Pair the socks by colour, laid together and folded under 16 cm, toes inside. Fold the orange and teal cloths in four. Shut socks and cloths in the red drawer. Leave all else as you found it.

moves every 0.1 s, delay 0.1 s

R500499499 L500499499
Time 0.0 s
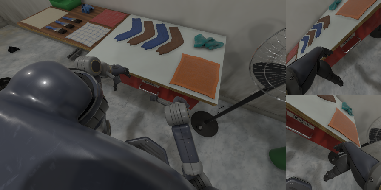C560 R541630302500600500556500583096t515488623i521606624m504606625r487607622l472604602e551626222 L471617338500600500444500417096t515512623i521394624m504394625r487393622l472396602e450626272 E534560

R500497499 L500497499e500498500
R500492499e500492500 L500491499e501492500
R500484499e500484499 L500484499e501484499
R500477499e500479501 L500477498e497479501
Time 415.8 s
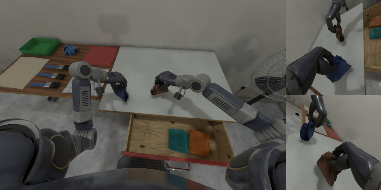C557 R524621344472593522428464560004t518540623i522559626m504558626r488553622l473554609e614588264 L469620335505600504414506450005t519461623i522440626m504442625r487446622l473445609e435623268 E505557

R510499488500491500500 L512500471497510505500
R509499489500492500500 L513500470498511505500
R509499490500492500500e502501492 L515500468498512505500
R508499491500493500500e502501493 L516501467498512505500
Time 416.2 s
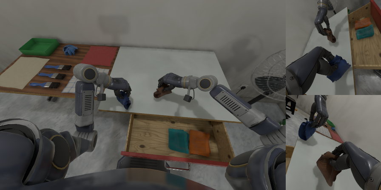C557 R529621339469593519421464550004t518540623i522559626m504558626r488553622l473554609e616588259 L475619322498600500407498464005t519461623i522440626m504442625r487446622l473445609e436623267 E505557

R507498491501494500500e501502494 L516501467498511506500
R506499492501495501500e500503495 L516501467498511506500e496500500
R505499494500495501500 L515502468498511506500e488497503
R503499496 L514502471499510506500e486495506
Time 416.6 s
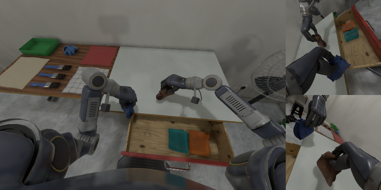C557 R532621335467593517417463542004t518540623i522559626m504558626r488553622l473554609e616589256 L482620308489599498403489481005t519461623i522440626m504442625r487446622l473445609e436624266 E505557

R501499497500498499500 L513502473499509506500e489494509
L510503477499508506500e491494511
L508504480499507506500e493495512
L507507484499506506500e494495511
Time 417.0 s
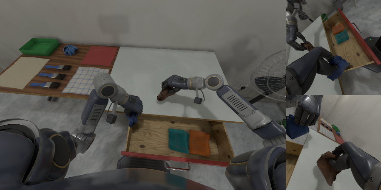C557 R533621334466593516416463539004t518540623i522559626m504558626r488553622l473554609e616589255 L487621297479598499402479495005t520461623i522440626m504442625r487446622l473445609e431622269 E505557

L507510487500505506500e493495508
L506516489500504506500e492496503
L505521489500504506500e491497500
L504525490500504505500e490498499
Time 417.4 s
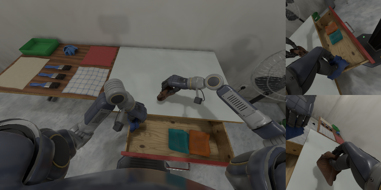C557 R533621334466593516416463539004t518540623i522559626m504558626r488553622l473554609e616589255 L490626291469595501405469502005t520461623i522440626m504442625r487447622l473445609e429620272 E505557

R500500499 L503526492500504505500e489497501
L503525494500503505500e489495504
L502523495501502504500e490494506
L501522497501501504500e494496503
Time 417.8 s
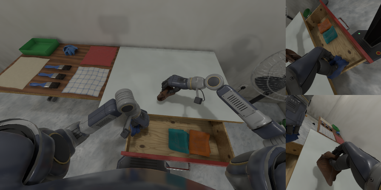C557 R533621334466593516416463539004t518540623i522559626m504558626r488553622l473554609e616589255 L491637288462592503408462508005t520461623i522440626m504442625r487447622l473445609e424618273 E505557

L501521498500500504500
L501521498500500504500
L501522498501500504500
L501522499501500504500
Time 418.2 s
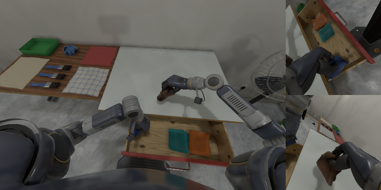C557 R533621334466593516416463539004t518540623i522559626m504558626r488553622l473554609e616589255 L492647287456590503411455508005t520461623i522440626m504442625r487447622l473445609e423618273 E505557

L500522499501500504500l500501500
L500521498500500504500
R499499499 L501520498500500504500
L501519499501500503500
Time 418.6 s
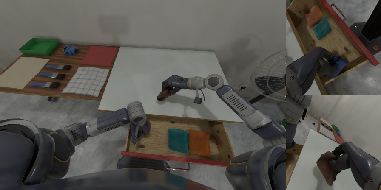C557 R533621334466593516416463539004t518540623i522559626m504558626r488553622l473554609e616589255 L492657287450586504414450508005t520461623i522440626m504442625r487447622l473446609e424618272 E505557

L500517499501500503500
L499515499
L500512499500500502500
L500508499
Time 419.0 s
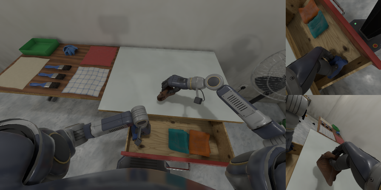C557 R533621334466593516416463539004t518540623i522559626m504558626r488553622l473554609e616589255 L492664287446584505416446507005t520461623i522440626m504442625r487447622l473446609e425619272 E505557

L500505499
hold
hold
hold
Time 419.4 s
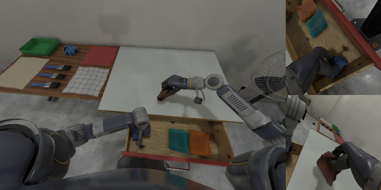C557 R533621334466593516416463539004t518540623i522559626m504558626r488553622l473554609e616589255 L492667287445583504417444507005t520461623i522440626m504442625r487447622l473446609e425619272 E505557

hold
hold
L499500500
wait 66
L499501499500500501500
L500504499500500502500
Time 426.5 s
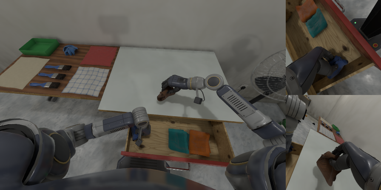C557 R533621334466593516416463539004t518540623i522559626m504558626r488553622l473554609e616589255 L492667287445583504417445507005t520461623i522440626m504442625r487447622l473446609e425619272 E505557

L501507499501500503500
L501509498501500504500
L501511498500500504500
L502512499500500504500
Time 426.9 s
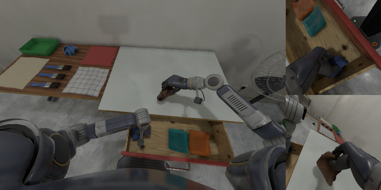C557 R533621334466593516416463539004t518540623i522559626m504558626r488553622l473554609e616589255 L492670287441581505420441507005t520461623i522440626m504442625r487447622l473446609e427619272 E505557

L502512500501500504500
L502511499501500503500
L502509499500500503500
L503508499500500503500
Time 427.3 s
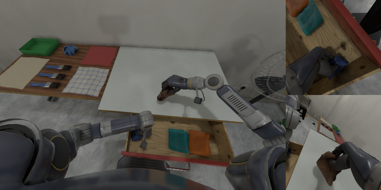C557 R533621334466593516416463539004t518540623i522559626m504558626r488553622l473554609e616589255 L493675287437577505423436506005t520461623i522440626m504442625r487447622l473446609e431620273 E505557

L505507499
L506507498501500501500
L506507498501500502500
L507507498
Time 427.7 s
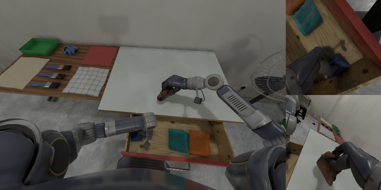C557 R533621334466593516416463539004t518540623i522559626m504558626r488553622l473554609e616589255 L495678287434575505425434506005t520461623i522440626m504442625r487447622l473446609e435620274 E505557

L507507499500500501500
L506507499
L506507499
L506507499
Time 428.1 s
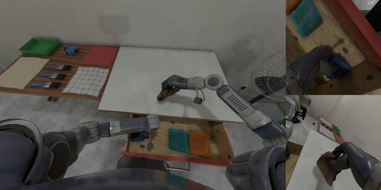C557 R533621334466593516416463539004t518540623i522559626m504558626r488553622l473554609e616589255 L498682286432573506427432506005t520461623i522440626m504442625r487447621l473446609e439620276 E505557

L506507499
L506506499
L506506499
L506506499
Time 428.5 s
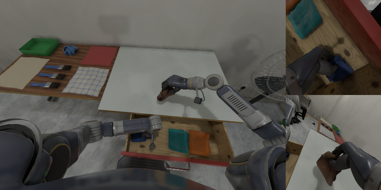C557 R533621334466593516416463539004t518540623i522559626m504558626r488553622l473554609e616589255 L501685286432573506427432506005t520461623i522440626m504442625r487447621l473446609e442620277 E505557

L505506499
L504506499
L504505499
L503505499
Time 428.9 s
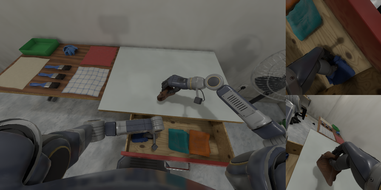C557 R533621334466593516416463539004t518540623i522559626m504558626r488553622l473554609e616589255 L504688286432573506427432506005t520461623i522440626m504442625r487447621l473446609e444620278 E505557

L503505499500500499500
L503505498
L502503499500500499500
L501502499
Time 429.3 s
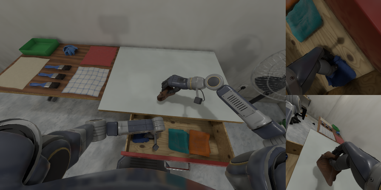C557 R533621334466593516416463539004t518540623i522559626m504558626r488553622l473554609e616589255 L506690286433574505426433506005t520461623i522440626m504442625r487447621l473446609e446620278 E505557

hold
hold
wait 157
L501500499500500499500
L503500499500500497500t498484494i499512496m500504498r500499500l500498500
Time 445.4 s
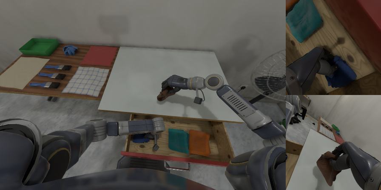C557 R533621334466593516416463539004t519540623i522559626m504558626r488553622l473554609e616589255 L506691286433574505426433506005t520461623i522440626m504442625r487447621l473446609e446620278 E505557

L504500499500500496500t496497498i499503498m500498499r500493500l499492500
L502500499500500496500t496506500i499499499m500496500r500492500l500492500
L501500499499500495500t496513501i499493500m500491501r500491500l500491500
L501499499499500493500t497509501i500495500m500495500l500494500
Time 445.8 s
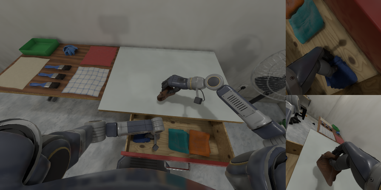C557 R533621334466593516416463539004t519540623i522559626m504558626r488553622l473554609e616589255 L508691286438578505422437506012t517465623i521439625m504439625r487440621l473438609e445621277 E505557

L501499499499500492500t498514501i500489500m500490500r500490500l500491500
L502498499500500491500t499508500i500493500r500491500l500491500
L502498499500500491500t500505500m500495500l500493500
L502498500499500491500i500498500m500498500r500496500l500495500
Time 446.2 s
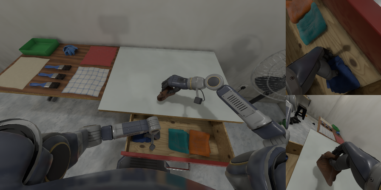C557 R533621334466593516416463539004t519540623i522559626m504558626r488553622l473554609e616589255 L509691285448585504415448507036t514479624i521428625m504428625r487429622l473427610e440622272 E505557

L502499499499500491500t501505500i500495500m500495500r500494500l500494500
L502498499499500491500e489502489
L502497499499500491500
L502496499499500491500
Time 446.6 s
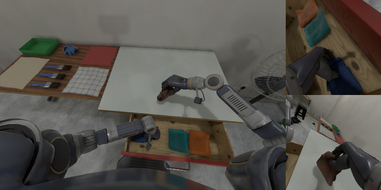C557 R533621334466593516416463539004t519540623i522559626m504558626r488553622l473554609e616589255 L511690285460592503409460508045t515483624i521423625m504423625r487423622l473421610e436624266 E505557

L502496499500500492500
L501495499500500492500
L500491499499500493500
L498487500499500495500
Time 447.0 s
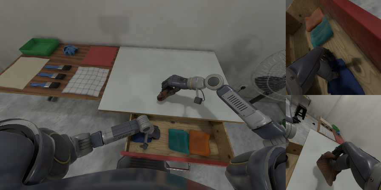C557 R533621334466593516416463539004t519540623i522559626m504558626r488553622l473554609e616589255 L512688285471596502405471508046t515484624i521423625m504423625r487422622l473421610e431624263 E505557

L498483500500500496500
L498479499500500496500
L498474498499500496500
L497469499499500496500e491497501
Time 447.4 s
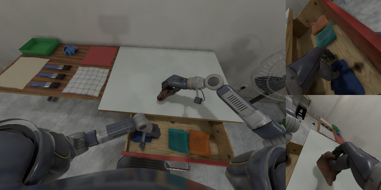C557 R533621334466593516416463539004t519540623i522559626m504558626r488553622l473554609e616589255 L512680285478598502403478508046t515484624i521423625m504423625r487422622l473421610e426622263 E505557

L496463499500500496500e492497500
L495458499500500496500
L494456499499500496500
L494456498499500497500
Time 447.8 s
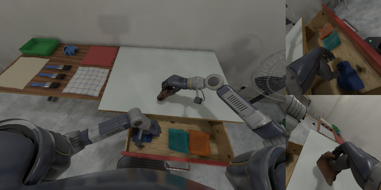C557 R533621334466593516416463539004t519540623i522559626m504558626r488553622l473554609e616589255 L511663285484599501402484508046t515484624i521423625m504423625r487422622l473421610e422621264 E505557

L493459498500500497500
L492463498500500496500
L487467498499500495500
L482470498499500495500e486495494
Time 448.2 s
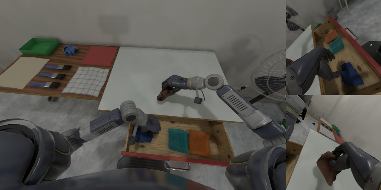C557 R533621334466593516416463539004t519540623i522559626m504558626r488553622l473554609e616589255 L508646285491600501401490508046t515484624i521423625m504423625r487422622l473421610e420619265 E505557

L481476499500500496500e485495492
L483483499500500497500
L490491499
hold
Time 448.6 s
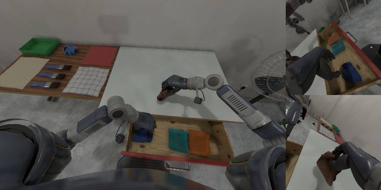C557 R533621334466593516416463539004t519540623i522559626m504558626r488553622l473554609e616589255 L501637284496600501400496508046t515484624i521423625m504423625r487422622l473421610e413617262 E505557

L500500499
hold
hold
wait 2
R500499497 L492499500500500499500
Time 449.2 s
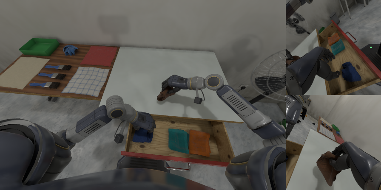C557 R533621334466593516416463539004t519540623i522559626m504558626r488553622l473554609e616589255 L501637284496600500400496508046t515484624i521423625m504423625r487422622l473421610e413616262 E505557

R500499495500499500500 L483497500500500498500
R499499492500498500500 L471494501500500498500
R499499489500497500500 L461493501499500497500
R499500487500497500500 L454493501499500496500e466478464
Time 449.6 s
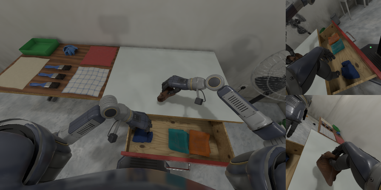C557 R533621333466593515415463538004t519540623i522559626m504558626r488553622l473554609e616589254 L494635285498600501400498508046t515484624i521423625m504423625r487422622l473421610e406613258 E505557

R499500485500497500500 L452493500500500496500e472476458
R499500481500496500500 L454494500500500497500e478477460
R498500475500495500500 L457495501499500497500e479473467
R497501468500495501500 L461497501499500498500e477466476
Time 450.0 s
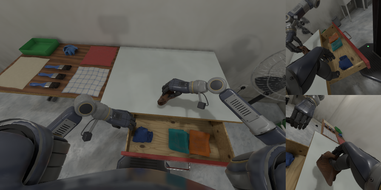C557 R533621326465593513413463534004t519540623i522559626m504558626r488553622l473554609e617590250 L475632285504600500400504508046t515484624i521423625m504423625r487422622l473421610e393603240 E505557

R496502462500494501500 L463498501500500498500e477461481
R495503458500493500500 L464498500500500497500e480460482
R494504455500493500500 L464498500499500497500e484462483
R494505456500493501500 L465499500499500497500e488464486
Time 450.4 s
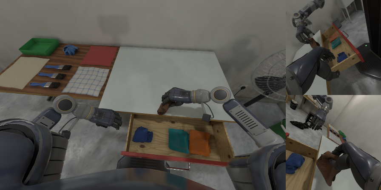C557 R531622311464593511411462526003t519540623i522559626m504558626r488552622l473554609e618592239 L458631286509600499401509508046t515484624i521423625m504423625r487422622l473421610e384587230 E505557

R494506460500493501500 L466500500500500498500e489462491
R494507466500493500500 L470499500500500498500e489460496
R495508473500494500500 L475499500500500498500e492466500
R496511480500495501500 L482500500e495476500
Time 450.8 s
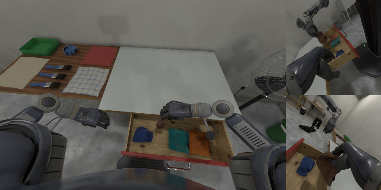C557 R529625294462592507409461517003t519540623i522559626m504558626r488552622l473554609e617593227 L444631286513599499401513508046t515484624i521423625m504423625r487422622l473421610e379570226 E505557

R496516486500495501500 L489499500e498487501
R495521489500496501500 L495499499e499493501
R494526491500496501500 L499500499500500500500
R494528493
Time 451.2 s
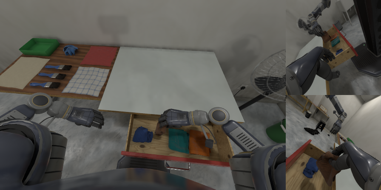C557 R526632287460592505409460510003t519540623i522559626m504558626r488552622l473554609e615594222 L438631287514599499401514508046t515484624i521423625m504423625r487422622l473421610e377563225 E505557

R495529496500498500500
R497530497
R497532498e498504506
R498534500e501502510
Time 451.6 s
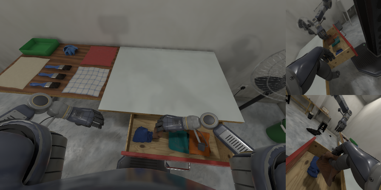C557 R524644285460591503409460507003t519540623i522559626m504558626r488552622l473554609e611599222 L438631287514599499401514508046t515484624i521423625m504423625r487422622l473421610e377563225 E505557

R499535500e497506507
R498534500e491512503
R498530499e490512501
R499523499
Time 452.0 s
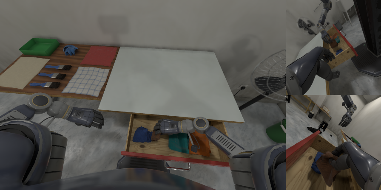C557 R523660285460591503409460508003t519540623i522559626m504558626r488552622l473554609e610602225 L438631286514599499401514508046t515484624i521423625m504423625r487422622l473421610e377563225 E505557

R500515499
R500507499
hold
hold
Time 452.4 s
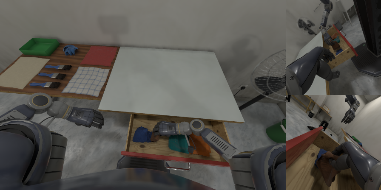C557 R523667285460591503409460508003t519540623i522559626m504558626r488552622l473554609e607605225 L438631286514599499401514508046t515484624i521423625m504423625r487422622l473421610e377563225 E505557

R500499499
hold
hold
L501500499
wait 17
R501506499500500501500
R503513499
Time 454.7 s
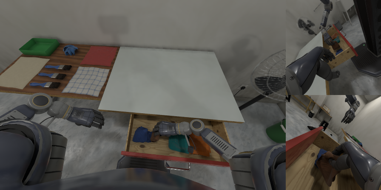C557 R523667285460591503409460508003t519540623i522559626m504558626r488552622l473554609e607605225 L439631286514599499401514508046t515484624i521423625m504423625r487422622l473421610e377563225 E505557

R504518499500500501500
R505520499500500501500
R506519499501500501500
R508517499501500501500
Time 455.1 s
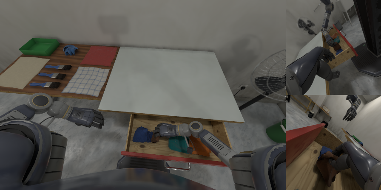C557 R524675285458591503410458508003t519540623i522559626m504558626r488552622l473554609e604608224 L439631286514599499401514508046t515484624i521423625m504423625r487422622l473421610e377563225 E505557

R509515499500500501500
R510514498500500501500
R511514498500500501500
R511513498500500502500
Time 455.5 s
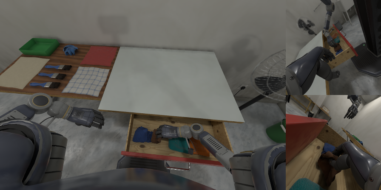C557 R528682284457590504410457508003t519540623i522559626m504558626r488552622l473554609e601610223 L439631286514599499401514508046t515484624i521423625m504423625r487422622l473421610e377563225 E505557

R511512499
R511511499
R509508499
R508506499
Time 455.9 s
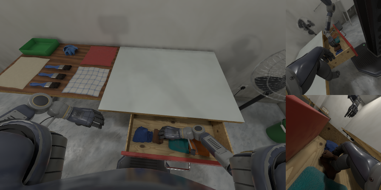C557 R533687284455589504411455508003t519540623i522559626m504558626r488552622l473554609e599612223 L439631286514599499401514508046t515484624i521423625m504423625r487422622l473421610e377563225 E505557

R508506499
R507505499500500499500
R505504499
R504503499
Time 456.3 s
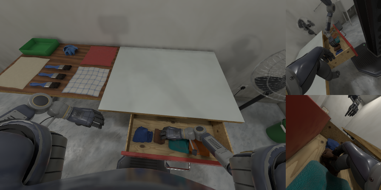C557 R536689284456590504411456508003t519540623i522559626m504558626r488552622l473554609e598612224 L439631286514599499401514508046t515484624i521423625m504423625r487422622l473421610e377563225 E505557

R502501499500500499500
hold
hold
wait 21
R499499499500500497500t499521491
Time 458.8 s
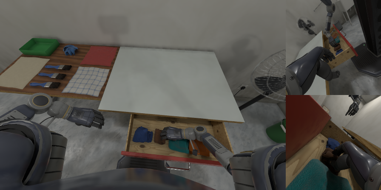C557 R536690284457590504410456508003t519540623i522559626m504558626r488552622l473554609e599612224 L439631286514599499401514508046t515484624i521423625m504423625r487422622l473421610e377563225 E505557

R498497499500500494500t498513495i498490497m501496498r500502500l499503500e510493502
R498496500500499492500t497496500i499502499m500505499r500507499l498511500
R499496500499499492500t496487501i499508500m500510500r500513500l500513500
R499496499499500491500t497486501i500509500m500510500r500509500l501511500
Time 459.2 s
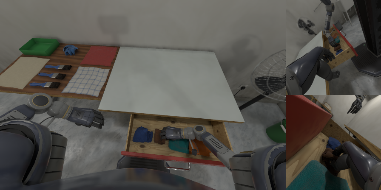C557 R536689284464593503407463508006t518539623i521560626m504559625r488555622l472558609e602609225 L439631287514599499401514508046t515484624i521423625m504423625r487422622l473421610e377563226 E505557

R499496499500501491500t498492501i500504500m500503500r500505500l501503500
R499496499500500491500t499491500i500507500m500507500r500510500l500508500
R500495499499500491500t500494500
R501495499499500490500m500505500
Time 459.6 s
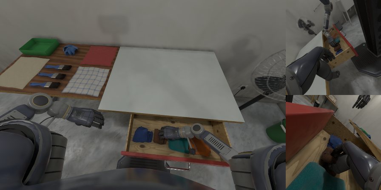C557 R536687284476597502403476508028t515525624i521568625m504568625r487566621l472569609e607606227 L439631286514599499401514508046t515484624i521423625m504423625r487422622l473421610e377563225 E505557

R500494499499500491500t500498500i500502500m500502500l500503500
R501494500499500492500t500494500i500506500m500506500r500506500l500506500
R502494500500500492500
R502494499500500493500
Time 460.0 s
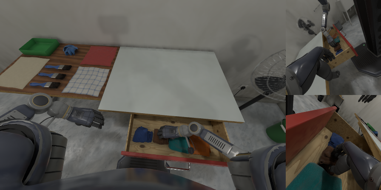C557 R537685284490600500401490509040t515520624i521574626m504575625r487575622l472577610e611601232 L439631286514599499401514508046t515484624i521423625m504423625r487422622l473421610e377563225 E505557

R503494499500500494500
R503491499500500496500e507491508
R503488499500500497500e507490506
R503486499500500498500
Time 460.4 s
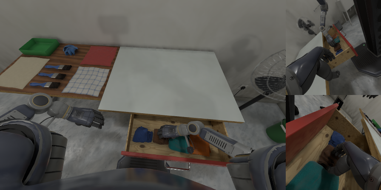C557 R538682284499600500400499509048t515516624i521578626m504579625r487579622l472580609e614597236 L439631286514599499401514508046t515484624i521423625m504423625r487422622l473421610e377563225 E505557

R504484499500500498500
R504478498
R504472497500500501500
R504466496
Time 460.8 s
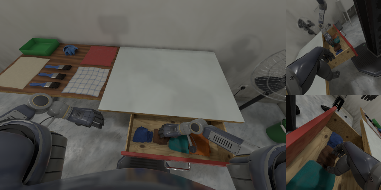C557 R540675284502600500400502509048t515516624i521578626m504579625r487579622l472580609e617593236 L439631286514599499401514508046t515484624i521423625m504423625r487422622l473421610e377563225 E505557

R504462496500500502500
R504462496500500503500
R504465496
R502473496500500502500
